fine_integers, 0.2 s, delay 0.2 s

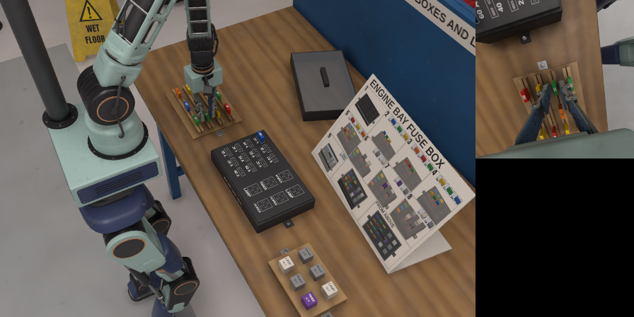R 320 128 51, 0 0 -100, -100 -1 0, 22. Base. Camera -72 -873 1156, 28 56 -78, 89 -45 -1
32045,12845,5147,22293,-22113,19,2200,0,0,0

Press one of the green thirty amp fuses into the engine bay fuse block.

32087,12911,5181,22303,-22120,36,4,-7,-13,0
